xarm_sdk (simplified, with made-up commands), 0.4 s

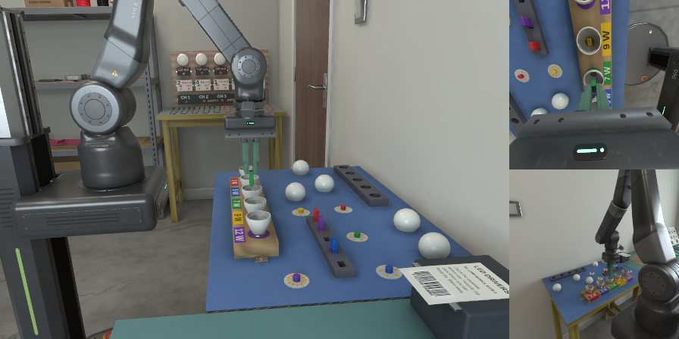R 389 -95 911, -1 0 -100, -100 4 1, 8. Base. Camera 316 -899 1148, 10 95 -29, 99 -11 -2
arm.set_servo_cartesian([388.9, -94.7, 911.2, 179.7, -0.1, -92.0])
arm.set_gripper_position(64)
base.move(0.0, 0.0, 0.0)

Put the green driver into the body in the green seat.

arm.set_servo_cartesian([389.1, -94.9, 903.5, 179.7, 0.0, -92.0])
arm.set_gripper_position(44)
base.move(0.0, 0.1, 0.0)
